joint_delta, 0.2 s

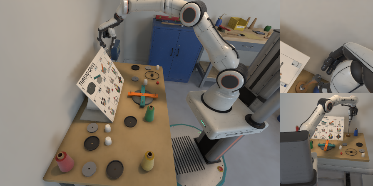R joints 48 45 55 7 57 -53, 657 -536 244, 0 0 -100, 94 -34 0, 34, tips 21 39 177, 34 94 178, 9 94 178, -14 57 93, -31 56 84. Torso joints 508. Base. Camera 634 458 666, -18 -72 -66, -98 18 8

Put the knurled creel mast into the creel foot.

R495496536521461500501t500500500i500500500m500500500r500500500l500500500 B500500500
